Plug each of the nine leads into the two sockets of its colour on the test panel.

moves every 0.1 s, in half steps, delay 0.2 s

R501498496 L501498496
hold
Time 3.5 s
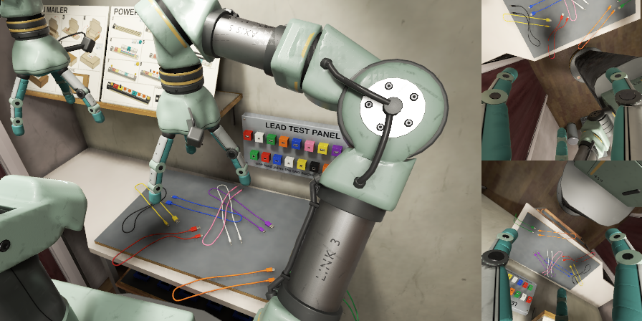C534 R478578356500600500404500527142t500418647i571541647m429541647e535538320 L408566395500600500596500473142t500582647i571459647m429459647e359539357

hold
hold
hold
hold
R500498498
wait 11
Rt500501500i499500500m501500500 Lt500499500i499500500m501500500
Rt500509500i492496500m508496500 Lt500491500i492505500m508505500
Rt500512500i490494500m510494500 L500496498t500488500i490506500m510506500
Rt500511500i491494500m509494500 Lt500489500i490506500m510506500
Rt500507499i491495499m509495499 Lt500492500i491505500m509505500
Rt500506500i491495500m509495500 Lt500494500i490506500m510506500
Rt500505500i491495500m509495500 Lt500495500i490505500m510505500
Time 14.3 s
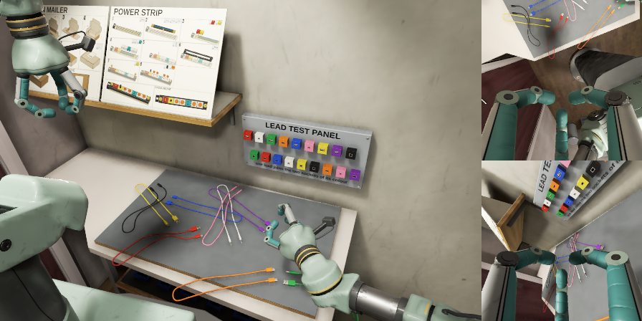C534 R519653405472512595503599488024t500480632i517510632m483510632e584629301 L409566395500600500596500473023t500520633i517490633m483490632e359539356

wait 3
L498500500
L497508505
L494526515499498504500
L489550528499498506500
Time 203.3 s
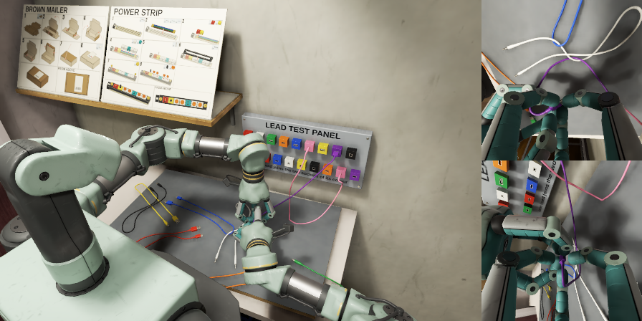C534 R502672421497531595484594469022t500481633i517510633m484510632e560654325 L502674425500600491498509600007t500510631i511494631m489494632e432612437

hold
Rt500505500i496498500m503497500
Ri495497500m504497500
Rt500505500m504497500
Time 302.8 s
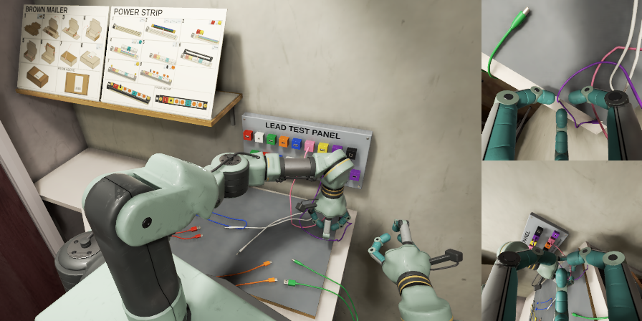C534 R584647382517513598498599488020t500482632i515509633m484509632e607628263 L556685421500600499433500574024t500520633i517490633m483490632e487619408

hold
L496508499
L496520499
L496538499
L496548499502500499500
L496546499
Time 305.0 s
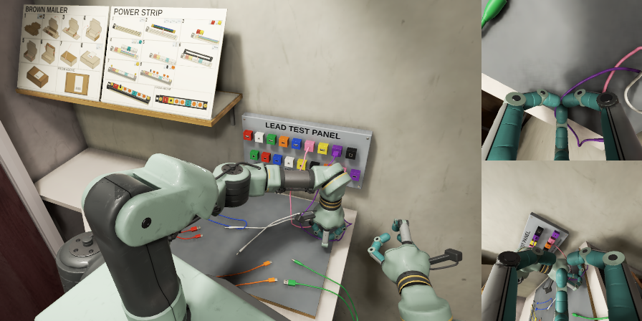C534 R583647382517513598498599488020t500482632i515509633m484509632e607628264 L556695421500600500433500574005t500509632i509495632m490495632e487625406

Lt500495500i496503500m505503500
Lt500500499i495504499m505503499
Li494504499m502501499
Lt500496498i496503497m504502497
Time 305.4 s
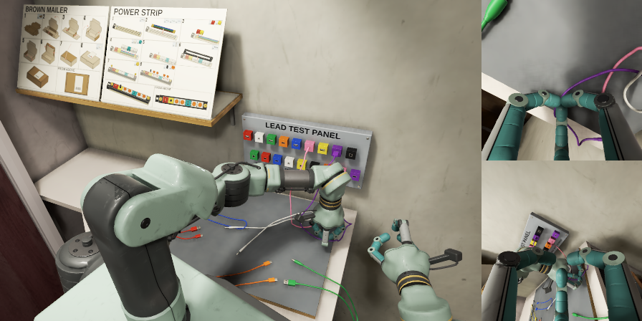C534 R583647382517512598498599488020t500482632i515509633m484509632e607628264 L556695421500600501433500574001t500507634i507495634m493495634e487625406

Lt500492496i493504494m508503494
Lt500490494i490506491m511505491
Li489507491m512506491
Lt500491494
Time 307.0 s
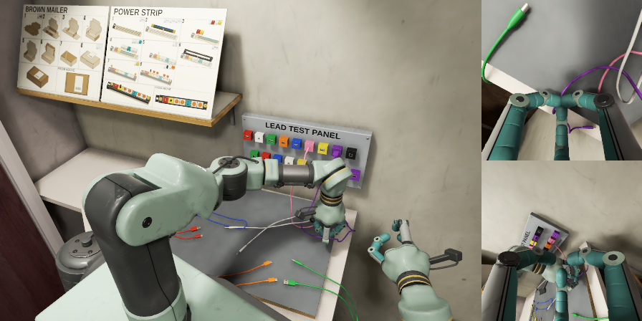C534 R583647382517512598498599488020t500482632i515509633m484509632e607628264 L555688418500600501433500574000t500507634i507495634m493496634e485621409

L454440448498494500500e467476525
L447444447500492500500e461476526
L441450445500492502500e462480524
L438452447500490502500
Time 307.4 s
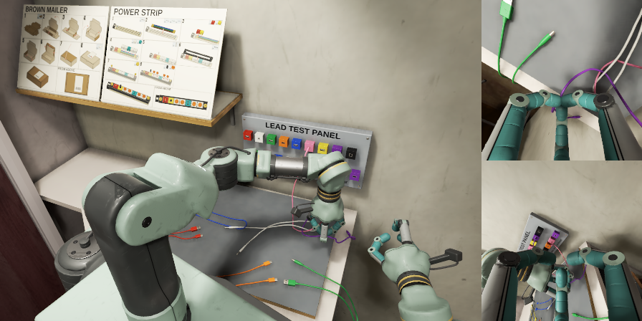C534 R583647382517513598498599488020t500482632i515509633m484509632e607628264 L551679412501600500432500573000t500507634i507495634m493496634e479616413

L436456450
L431460453498492500500
L425468460
L417474468500496500500
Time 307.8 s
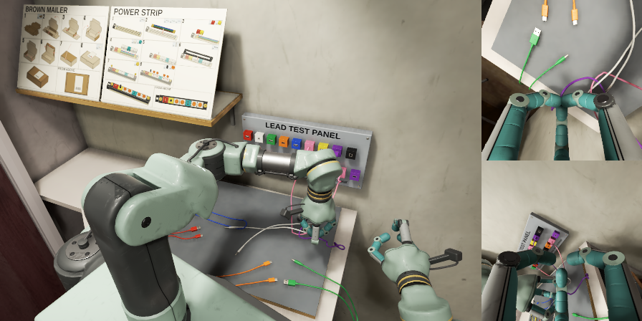C534 R583647382517512598498599488020t500482632i515509633m484509632e607628264 L541671402500600500428500570000t500507634i507495634m493496634e472612417

L415482478
L414490488500500502500
L421502504500504502500
L427516522498508501500
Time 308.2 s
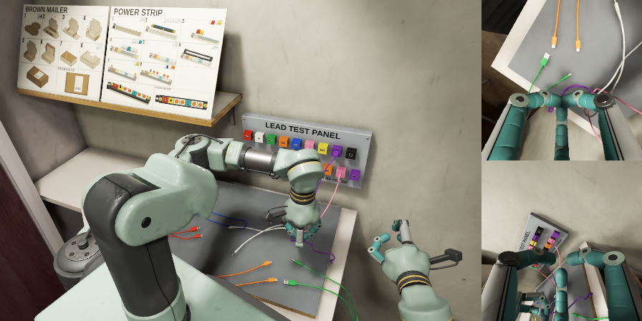C534 R583647382517513598498599488020t500482632i515509633m484509632e607628264 L529667397501600501427500568000t500507634i507495634m493496634e463611421

L434528538500512500500
L439536550500512500500
L446544555500512500500
L454550557500512500500
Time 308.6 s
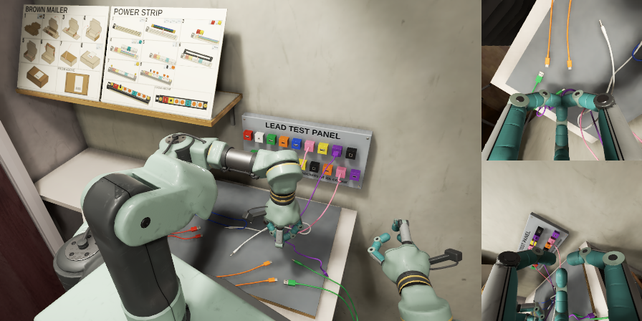C534 R583647382517512598498599488020t500482632i515509633m484509632e607628264 L518668399500600500429500570000t500507634i507495634m493496634e452612424

L462556559500512500500
L468558558500512500500
L473560555500512500500
L476558552500510500500
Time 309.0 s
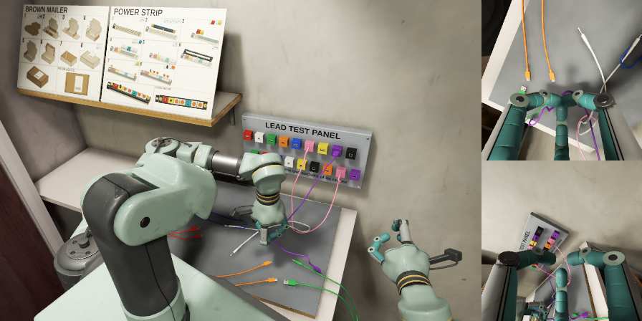C534 R583647382517513598498599488020t500482632i515509633m484509632e607628264 L510676408500600500434500575000t500507634i507495634m493496634e442616426

L480556541500508500500
L485548529
L490542518
L493536511
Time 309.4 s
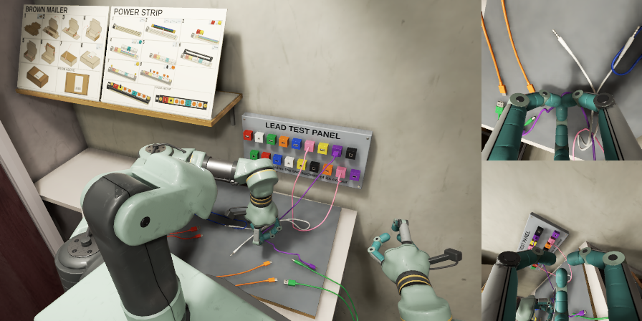C534 R583647382517513598498599488020t500482632i515509633m484509632e607628264 L506686416500600500438500579000t500507634i507495634m493496634e437621426

L494530507
L495522505i490507491m511506491
Lt500496495i494504493m506504493
Lt500505498i503499497m498499497
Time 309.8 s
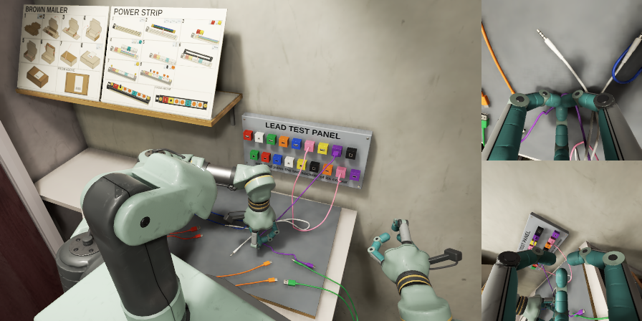C534 R583647382517513598498599488020t500482632i515509633m484509632e607628264 L505692419500600500439500579000t500507634i507495634m493496634e436624426

Lt500511499i509496499m492495499
Lt500512500i510495500m490494500
Lt500510501m492495501
Lt500506500i503498500
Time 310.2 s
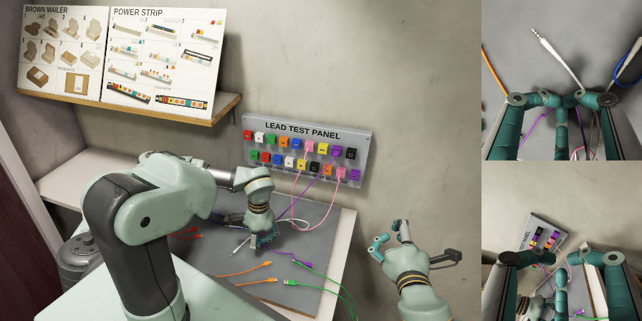C534 R583647382517513598498599488020t500482632i515509633m484509632e607628264 L505694419500600500439500579006t500512632i510494632m491495632e435625426

Lm499499500
hold
L499492498
L499486498t500499500
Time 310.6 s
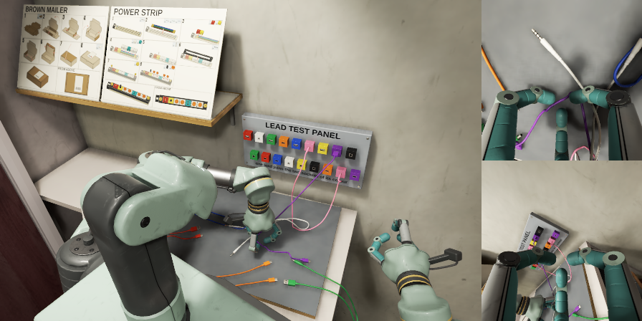C534 R583647382517513598498599488020t500482632i515509633m484509632e607628264 L505694419500600500439500579024t500522632i517490632m483490632e435625426

L500474498t500499501
L505462497t500498500
L514448493t500498500
L524438487
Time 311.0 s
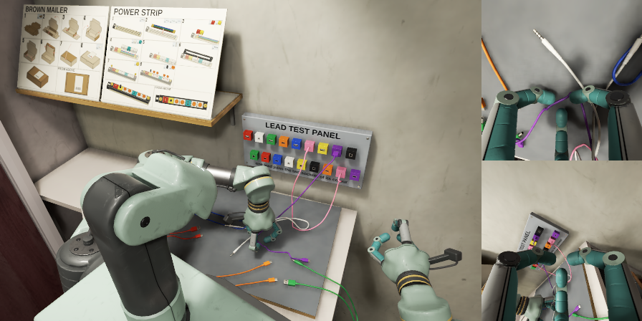C534 R583647382517513598498599488020t500482632i515509633m484509632e607628264 L505693419500600500439500579024t500521632i517490632m483490632e435625426

L531432482
L536434479
L531444482
L524460487
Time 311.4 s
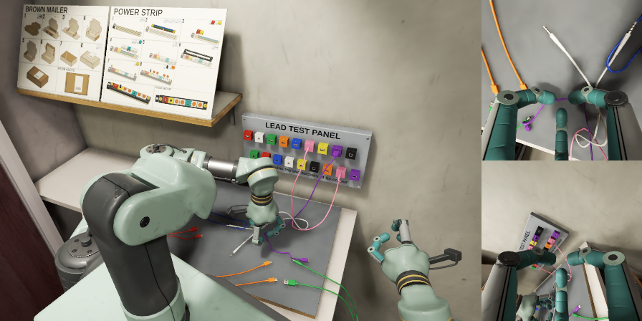C534 R583647382517513598498599488020t500482632i515509633m484509632e607628264 L507686418500600500439500579023t500519632i517490632m483490632e438620426

L512476493
hold
hold
hold
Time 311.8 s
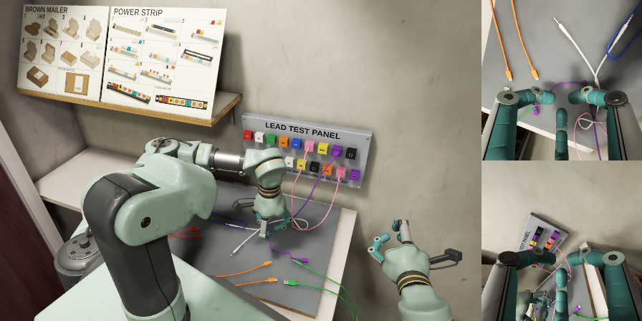C534 R583647382517513598498599488020t500482632i515509633m484509632e607628264 L513677416500600500439500579023t500519632i517490632m483490632e443616426

hold
hold
hold
hold
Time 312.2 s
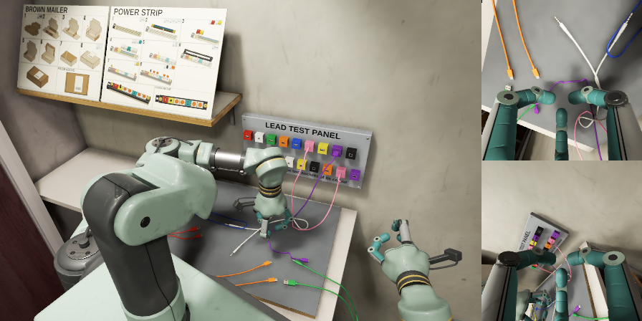C534 R583647382517513598498599488020t500482632i515509633m484509632e607628264 L513677416500600500439500579023t500519632i517490632m483490632e443615426

hold
hold
hold
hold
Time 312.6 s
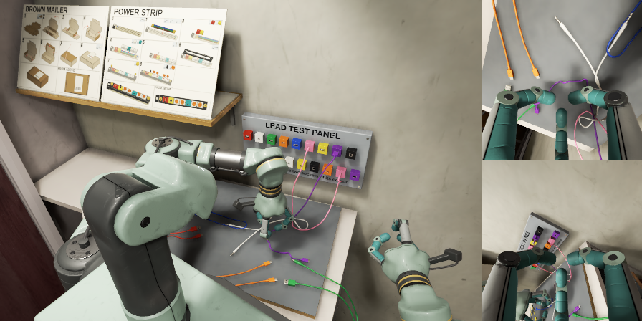C534 R583647382517513598498599488020t500482632i515509633m484509632e607628264 L513677416500600500439500579023t500519632i517490632m483490632e443615426

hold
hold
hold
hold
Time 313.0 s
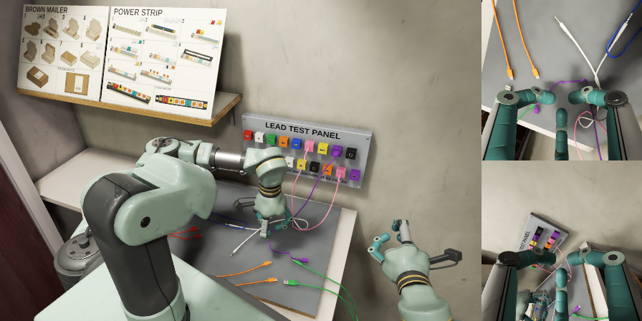C534 R583647382517513598498599488020t500482632i515509633m484509632e607628264 L513677416500600500439500579023t500519632i517490632m483490632e443615426

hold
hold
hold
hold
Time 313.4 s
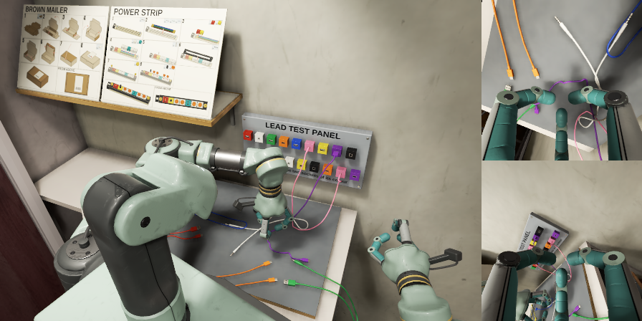C534 R583647382517513598498599488020t500482632i515509633m484509632e607628264 L513677416500600500439500579023t500519632i517490632m483490632e443615426

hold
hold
L501498496500510500500
L506498493500522500500t500498499i497502498m503502498
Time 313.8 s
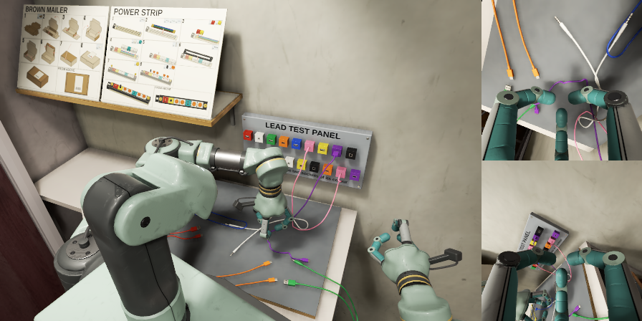C534 R583647382517513598498599488020t500482632i515509633m484509632e607628264 L513677416500600500439500579023t500519632i517490632m483490632e443615426

L511500488500542500500t500501500i500500501m500501500
L518502484500558498500t500498499i497502499m503502499
L523504479500572498500t500500501i501500501m499500501
L526504475500580500500
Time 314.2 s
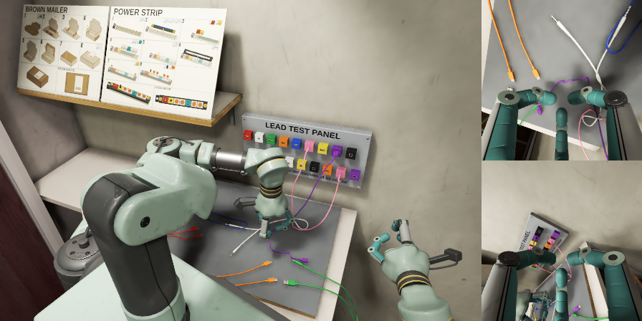C534 R583647382517513598498599488020t500482632i515509633m484509632e607628264 L514677415500600500447500585020t500519632i515491632m485491631e444615426

L526504475502584500500i501499501m499499501
L526504475502586500500
L526506475500586500500
L528504476500586500500
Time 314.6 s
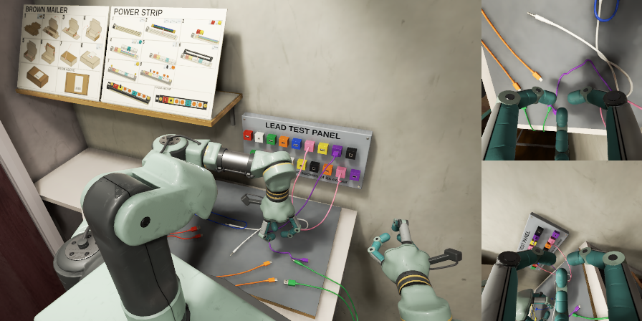C534 R583647382517513598498599488020t500482632i515509633m484509632e607628264 L518678412500600500485500599020t500519633i516491632m484491632e449613425

L528506476500586498500
L526504475500588498500
L526506475500588498500
L526504475500588500500
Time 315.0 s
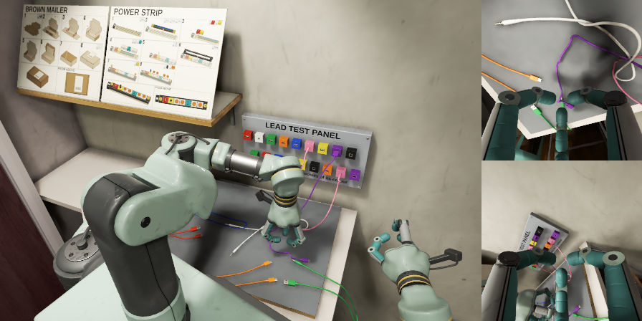C534 R583647382517513598498599488020t500482632i515509633m484509632e607628264 L523679408500600500532500595021t500519633i516491633m484491632e455611424

L526504475500586500500
L526504477500586500500
L526506475500586500500
L528506476500586500500
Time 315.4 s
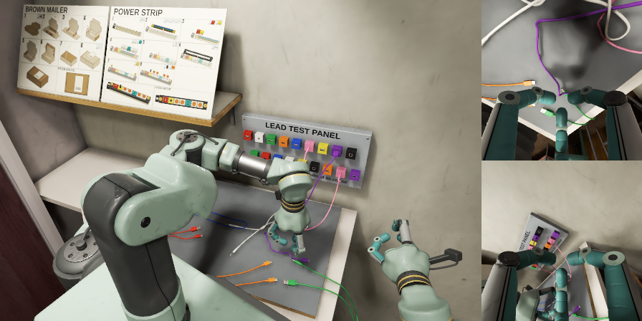C534 R583647382517513598498599488020t500482632i515509633m484509632e607628264 L527680404500600500572500569021t500519633i516491633m484491632e460609422

L531506472500584500500
L531508472500578500500
L528510476500562498500
L521510480500544498500
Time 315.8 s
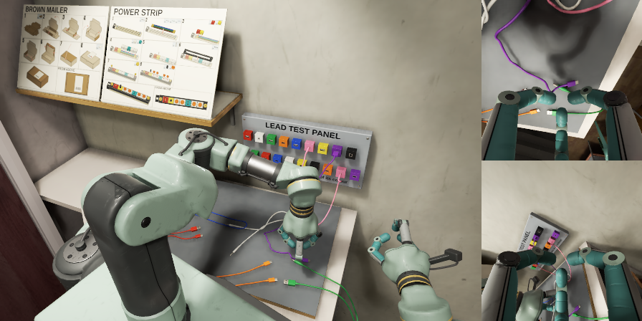C534 R583647382517513598498599488020t500482632i515509633m484509632e607628264 L532682400500600500596500529021t500519633i516491633m484491632e466607420

L511506488500526498500
L504502493500512500500
L499500498
hold
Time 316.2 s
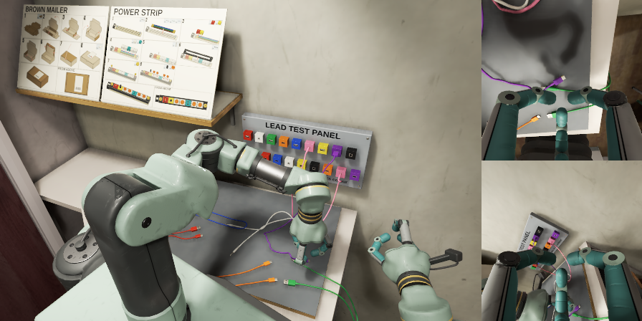C534 R583647382517513598498599488020t500482632i515509633m484509632e607628264 L536683397500600500600500501021t500519633i516491633m484491632e471607417

hold
hold
L501508506
L506520512
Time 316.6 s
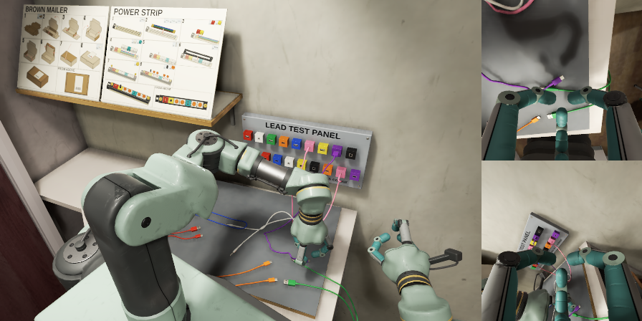C534 R583647382517513598498599488020t500482632i515509633m484509632e607628264 L537684397500600500600500498021t500519633i516491633m484491632e472607417

L510538521498498500500
L513550524
L510550521
L506544512500498498500
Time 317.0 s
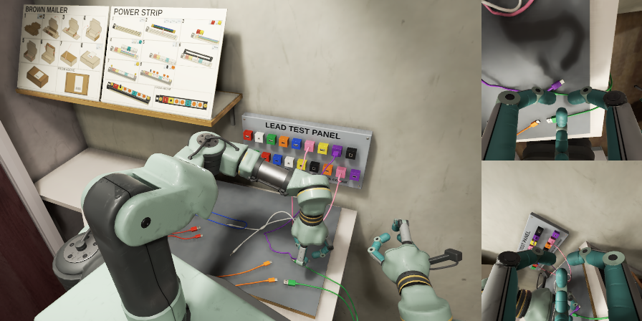C534 R583647382517513598498599488020t500482632i515509633m484509632e607628264 L538687398500600500600500498021t500519633i516491633m484491632e472609417

L501530504
L498520501
hold
L496504499500500500500
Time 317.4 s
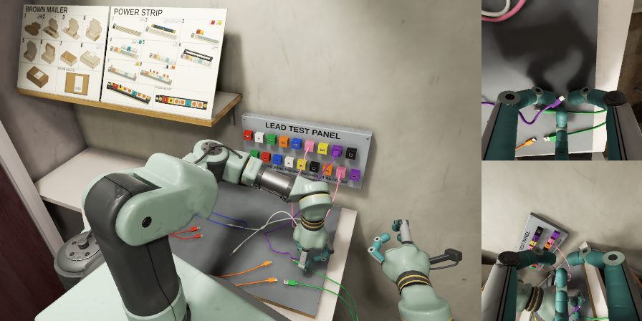C534 R583647382517513598498599488020t500482632i515509633m484509632e607628264 L539694401500600499600500499021t500519633i516491633m484491632e473614416

hold
Lt500495500i496503500m503502501
hold
Lt500495500i496503500m504502501
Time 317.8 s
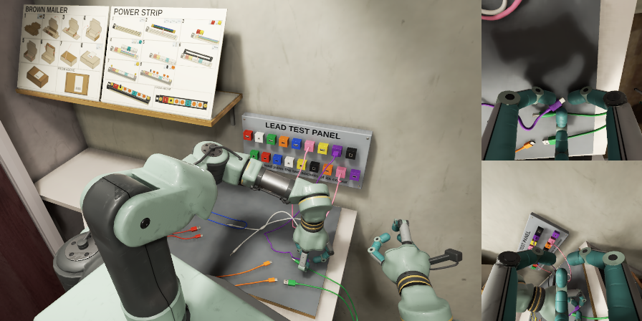C534 R583647382517512598498599488020t500482632i515509633m484509632e607628264 L540695401501600500600499499020t500519633i516491633m484491632e474615416

Lt500496500i495502500m504503500
Lt500496500i496502500m505503500
Lt500500499i498500499m502501499
L498504501t500497498i495502497m505503497
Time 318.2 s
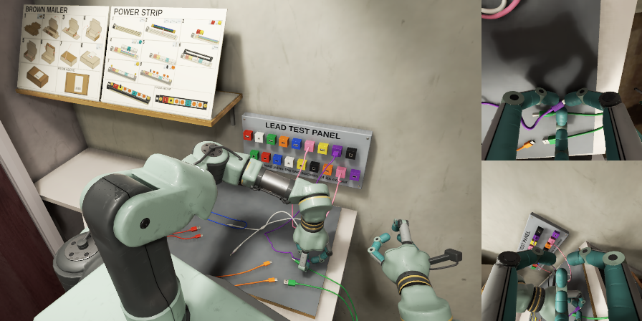C534 R583647382517512598498599488020t500482632i515509633m484509632e607628264 L539695401500600499600500499012t500513633i512494633m486492633e474615416

Lt500496498i494503496m506504496
hold
hold
hold
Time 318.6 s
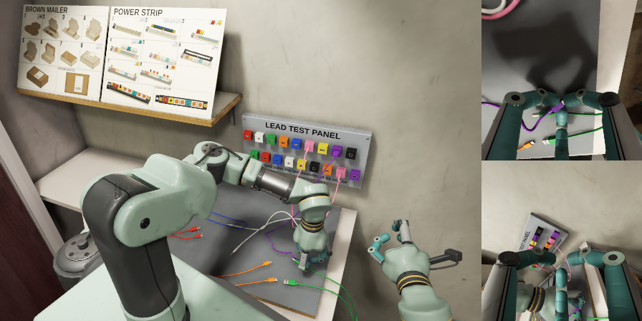C534 R583647382517513598498599488020t500482632i515509633m484509632e607628264 L539695401500600499600500499010t500512632i511494632m487492633e474615416

L496500501t500496497i493504495m508505495
L496496501t500495496i492505494m509505494
L496484501
L494472501500496500500i492504495
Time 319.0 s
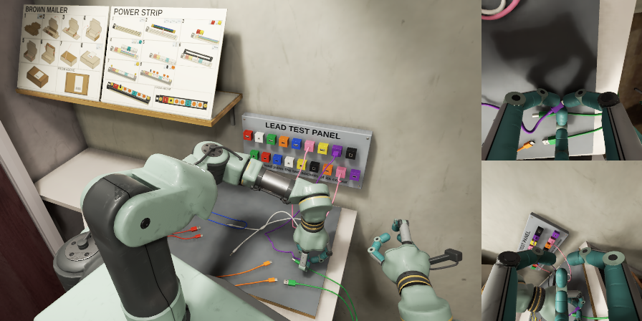C534 R583647382517512598498599488020t500482632i515509633m484509632e607628264 L540695401501600499600499499009t500511632i510494632m487493632e474615416

L493456496500486500500
L491444494500470502500
L487440493499450504500
R494498499t500499500i501501500 L483444492499432504500
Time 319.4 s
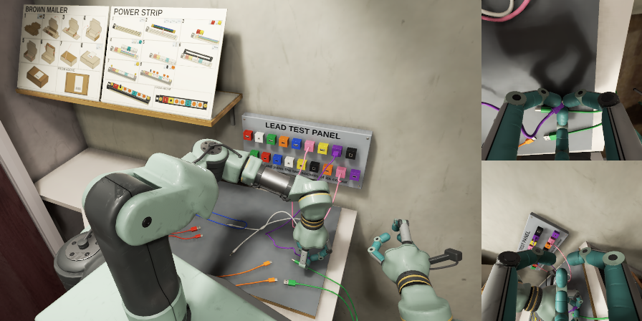C534 R583647382517513598498599488020t500482632i515509633m484509632e607628264 L539692401500600499600500501008t500511632i510496631m487494631e473613417

R485502503 L480450497499420506500
R472506508502498500500 L474456506499414506500
R447514515502494500500 L470460516497410505500
R424520519502492499500 L466462521497410503500
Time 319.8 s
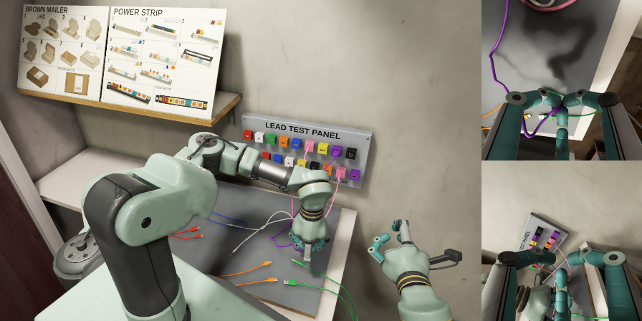C534 R583647382517512598498599488021t500481632i516509633m484509632e607628264 L537683400499600499594502533008t500511632i510496631m487494631e471609418

R404528523502490499500 L466466525497408503500
R394530525502490499500 L467468527497408503500
R387532525502490500500e479556581 L472474533495410503500
R385532527502490500500 L477482538495412503500
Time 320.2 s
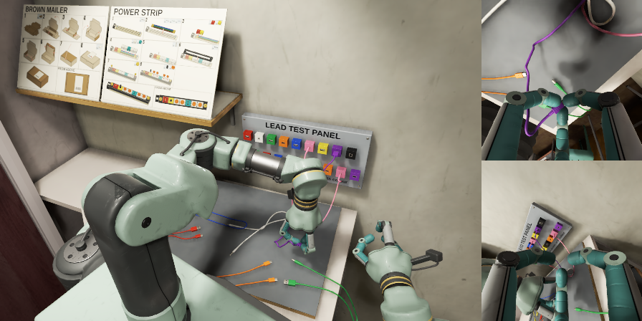C534 R575650384514512598498599489021t500481633i516509633m484509632e606633270 L533678402497600497572504569008t500511632i510496631m487494631e466607420

R385532527502490500500 L485488546495416503500
R387534527502488500500 L490494551495426503500
R387534527502488499500 L495494548496444501500
R389532526502490499500 L497494538498464500500
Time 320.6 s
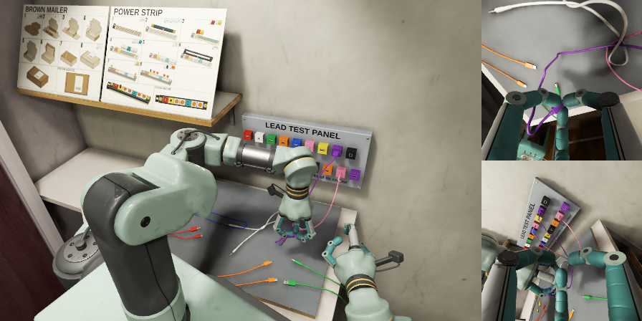C534 R558655388509510599499599490021t500481633i516509633m484509632e602643283 L529675407498600493530507595008t500511632i510496631m487494631e461608422

R391532526502490499500e449556577 L498494524
R398530524500490500500 L497496512500492500500
R415522519500492500500
R438516512500494500500
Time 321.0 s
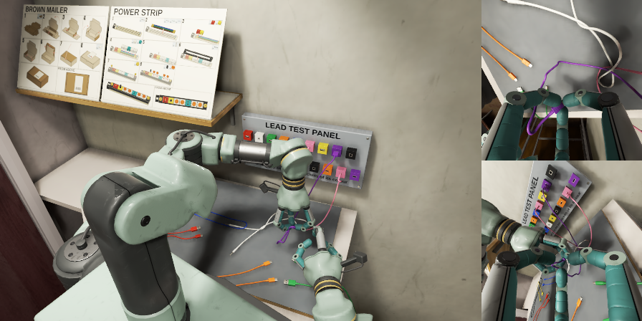C534 R538662393502509600500600491021t500481633i516509633m484509632e594653295 L529674415500600491500509600008t500511632i510496631m487494631e458609423

R464508506
hold
hold
hold
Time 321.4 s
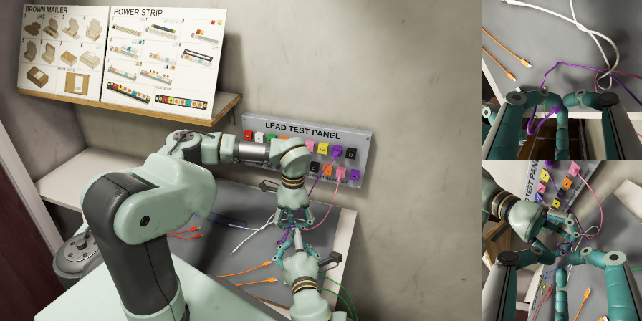C534 R527665396499509600500600491021t500481633i516510633m484509632e588659303 L529674416500600490498510600008t500511632i510496631m487494631e458609423

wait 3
R500498498 L501498496
hold
hold
R500498498
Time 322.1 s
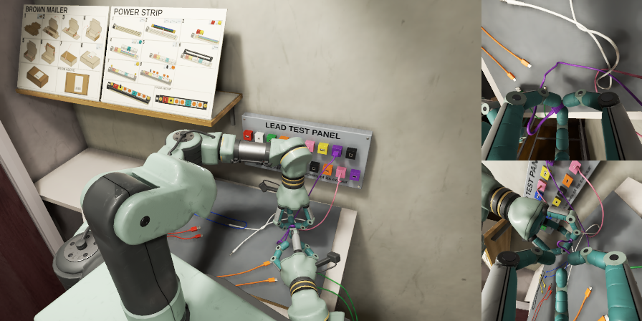C534 R526665396498509600500600491021t500481633i516510633m484509632e588659303 L529674416500600491498509600008t500511632i510496631m487494631e458609423

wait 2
R499496504494500501500t500497500i503501500m497502500
R498496510485502501500
R497494520475502500500
R496496526465504500500i501501500
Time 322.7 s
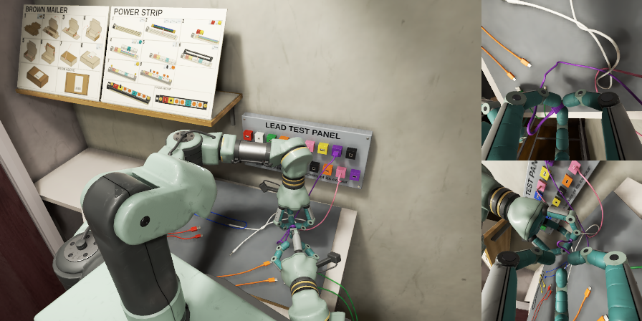C534 R526666396498510600500600490023t500480633i517510633m484509632e588659303 L529674416500600491498509600008t500511632i510496631m487494631e459609423

R495494530459504501500
R495494532455504500500
R495496532455504500500
R495496532455504500500
